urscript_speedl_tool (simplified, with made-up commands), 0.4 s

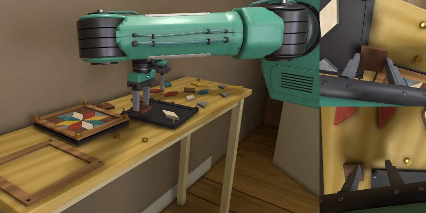R -8 355 1297, 3 99 10, 96 0 -27, 52. L -51 346 1015, 0 100 0, -48 0 -88, 53. Base. Camera 1280, 1 33 95, 100 -4 0

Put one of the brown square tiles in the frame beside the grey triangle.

right: speedl(in_tool([0.224, -0.002, 0.023, 0.05, 0.15, -0.33]), a=5)
right: rq_move(135)
left: speedl(in_tool([-0.069, -0.074, -0.001, 0.00, 0.01, -0.02]), a=5)
left: rq_move(155)
set_base([0.000, 0.000, 0.000])
